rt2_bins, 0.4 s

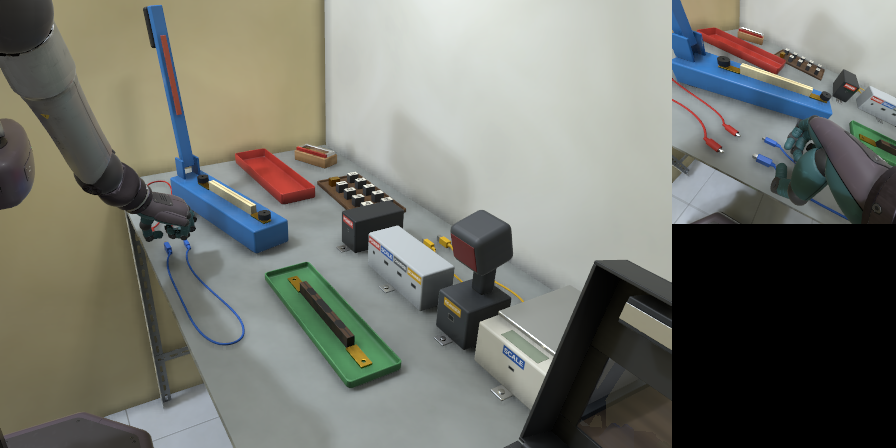R 365 -8 46, -3 30 -95, 100 8 -1, 13, tips 17 28 106, 18 66 108, 5 47 90, -10 40 66, -22 39 60. Base. Camera 239 -1046 583, 39 80 -46, 90 -43 0

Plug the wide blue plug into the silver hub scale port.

0 128 128 128 128 128 128 204 128 128 128 128 128 128 128 135 137 128 128 128 128 128 128 128 128 128
